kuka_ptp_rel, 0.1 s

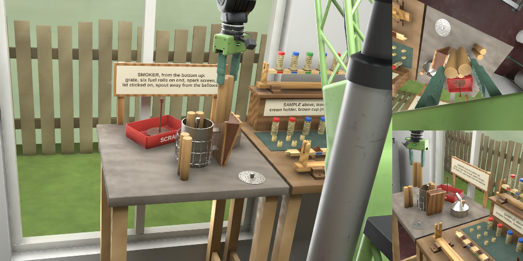R joints -4 22 101 0 58 -33, 767 52 310, -1 0 -100, -60 80 0, 56. Torso joints 575. Base. Camera -446 497 681, 88 -27 -39, -25 -96 9

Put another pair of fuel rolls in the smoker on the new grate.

PTP_REL {A1 -0.25, A2 0.85, A3 -1.43, A4 0.21, A5 0.34, A6 -3.64}
GRIP(52.9)
